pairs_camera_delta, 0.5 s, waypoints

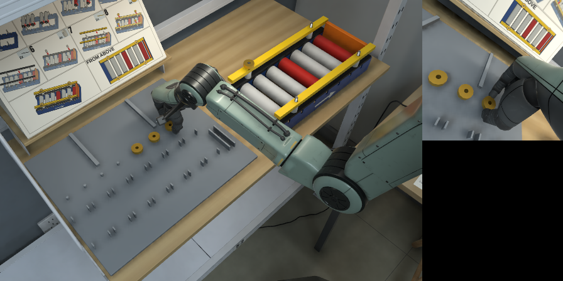R -107 -46 1075, 1 60 80, -59 -64 49, 13, tips 19 33 148, 21 78 150, 8 52 86, -13 49 77. Base. Camera 855, -1 -61 -80

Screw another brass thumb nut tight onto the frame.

position x=+26 y=-30 z=-36 rotation rx=+0.0 ry=-3.5 rz=-4.5 grip=-13 thumb thumb_x=+1 thumb_y=+7 thumb_z=-1 index index_x=+1 index_y=-6 index_z=-1 middle middle_x=+0 middle_y=+0 middle_z=-7 ring ring_x=+0 ring_y=+1 ring_z=-6 | base forward=+0 left=+0 turn_left=-0.1
